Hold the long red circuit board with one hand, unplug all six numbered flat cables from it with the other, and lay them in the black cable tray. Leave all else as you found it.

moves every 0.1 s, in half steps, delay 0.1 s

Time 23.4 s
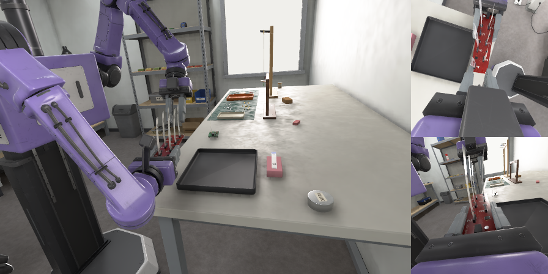C522 R470560385513500599599500487049e414493345 L474546412494588453401500513028e421446473

L521430527576500491500e419502398
L519444512572500490500e454514414
L513464489563500491500e484524428
L506490464547498493500e507528440
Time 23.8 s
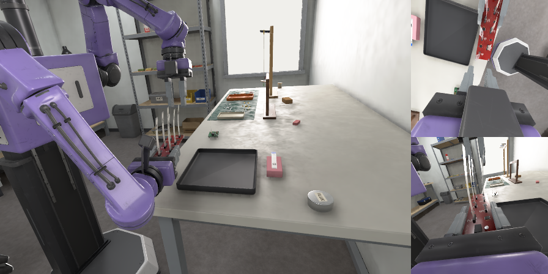C522 R470560385513500599599500487049e414493345 L477537414498599487401500513028e412447459

L500512448529498495500e523526456
L498520449e527520473
Le520512486
L498508484
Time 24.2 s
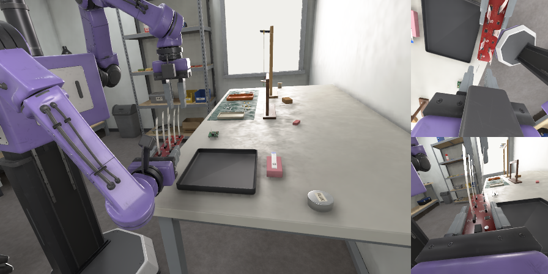C522 R470560385513500599599500487049e414493345 L477539407500600500401500512028e415450453

hold
hold
hold
hold
L500500500500500500472
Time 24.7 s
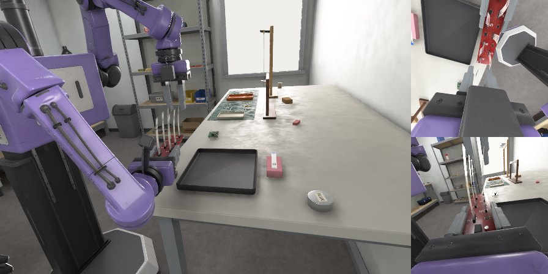C522 R470560385513500599599500487049e414493345 L477539406500600500401500512028e415450453

hold
hold
hold
L500496500
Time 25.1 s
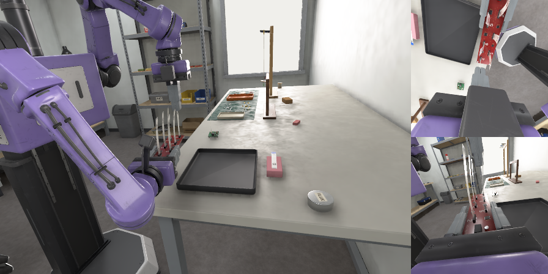C522 R470560385513500599599500487049e414493345 L477539406500600500401500512000e415450453

L500488502e505496511
L500478502e510492521
L500466500e515490530
L500464500e513490530
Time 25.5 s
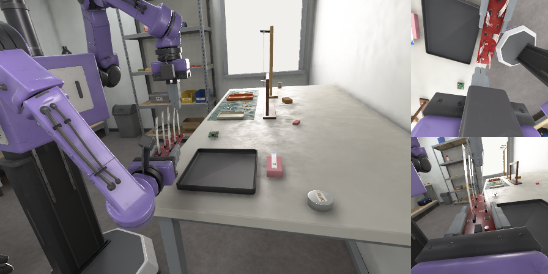C522 R470560385513498599599500487049e414494344 L476537406500600500401500512000e416450455

L500472500e510494521
hold
hold
hold
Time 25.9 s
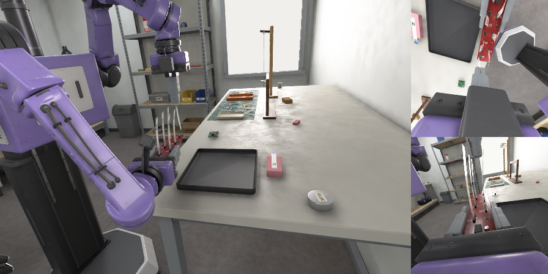C522 R470560385513500599599500487049e414493345 L477533406500600500401500512000e417449458

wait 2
L505496525500498502500e513492528
L513494544498494504500e521490545
L531502546495476509500e539498543
L551516530490458517500e558514525
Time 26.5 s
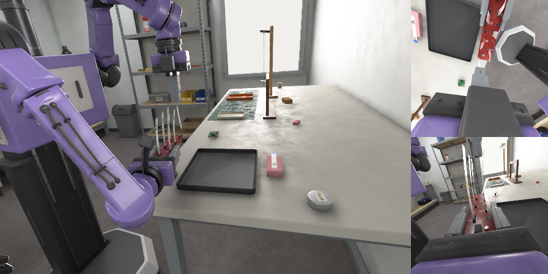C522 R470560385513500599599500487049e414493345 L477533410499600499401499511000e420448463

L564530501485442522500
L571540474483436524500
R500500498 L573546460483432526500
L572546454481430526500
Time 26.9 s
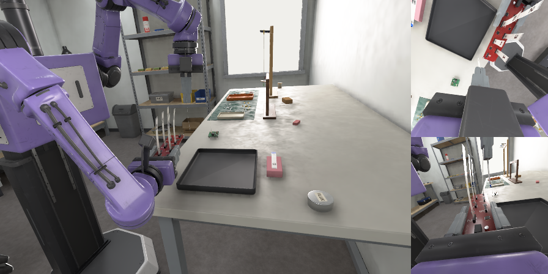C522 R470560385513500599599500487049e414493345 L487537410489599490402488483000e432454462

L572546452481428526500
L574546452481428526500
L574546450481430526500
L576544450481430526500
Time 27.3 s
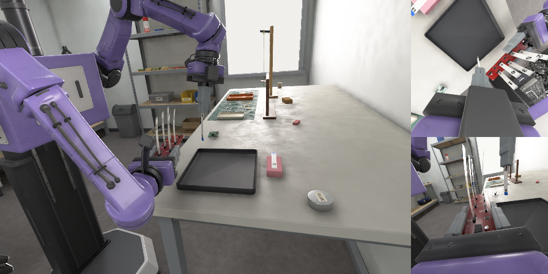C522 R470560385513500599599500487049e414493345 L498544403482595476418472451000e444464460

L576544450481430526500
L578544451479428526500
L578546451479428526500
L578550455481430526500
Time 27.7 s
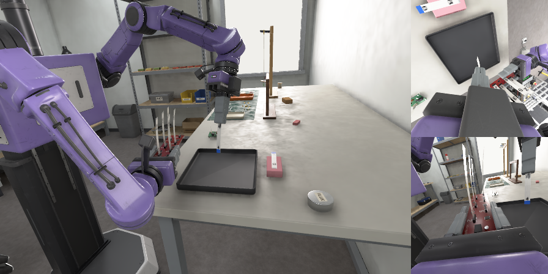C522 R470560385513500599599500487049e414493345 L509551396481589460445456429000e453476459

L572564468483438522500
L562580487486450518500
L545592507489466511500
L529596524493480505500
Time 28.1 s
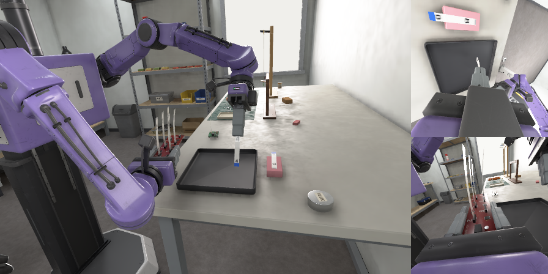C522 R470560385513500599599500487049e414493345 L520561391485583447475445420000e460489459

L519590530
L511580529498496500528
L507556523
hold
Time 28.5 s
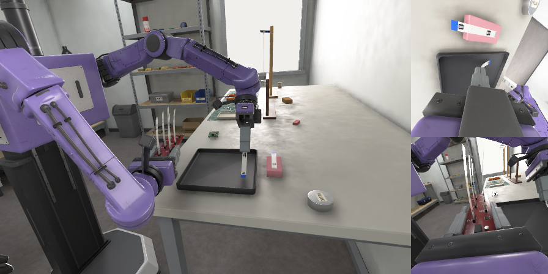C522 R470560385513500599599500487049e414493345 L523573395486582444481443420001e462494461

hold
hold
hold
L500482516500502500500
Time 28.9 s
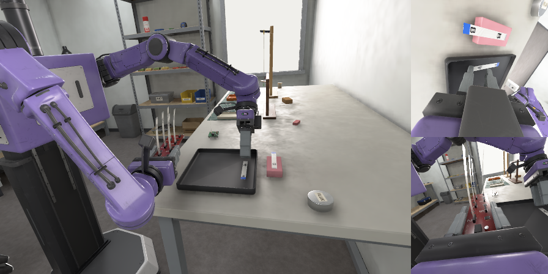C522 R470560385513500599599500487049e414493345 L524577397487582444481443420028e463496462

L498464534502508498500e492464513
L477444542507524491500
L449434538512542483500
L424428529515558478500
